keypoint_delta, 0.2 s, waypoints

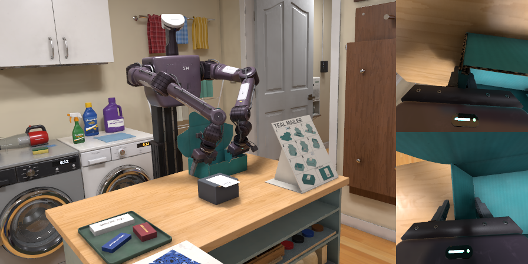R -25 485 1490, -34 90 29, 79 11 60, 62. L 160 496 1627, -18 91 36, -79 8 -60, 14. Base. Camera 1366, -1 20 98, 100 5 0

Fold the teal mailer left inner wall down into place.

R496500495531503525467495476 L502516499502495516495494510 B500500500
